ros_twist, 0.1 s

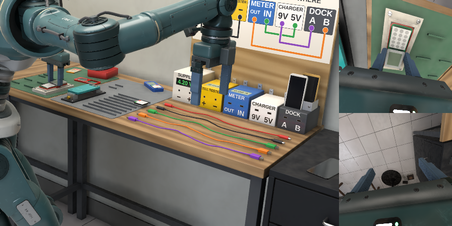R 374 -481 263, -1 0 -100, 89 46 -1, 110. L 264 494 35, 0 7 -100, -48 87 6, 42. Base. Camera -220 -1442 594, 43 84 -32, 90 -44 6

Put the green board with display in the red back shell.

right_twist: {linear: {x: 0.000, y: 0.000, z: 0.000}, angular: {x: 0.00, y: 0.00, z: 0.00}}
right_gripper: {position: 0.110}
left_twist: {linear: {x: -0.003, y: -0.002, z: 0.000}, angular: {x: -0.18, y: 0.02, z: 0.00}}
left_gripper: {position: 0.038}
cmd_vel: {linear: {x: 0.000, y: 0.000}, angular: {z: 0.00}}
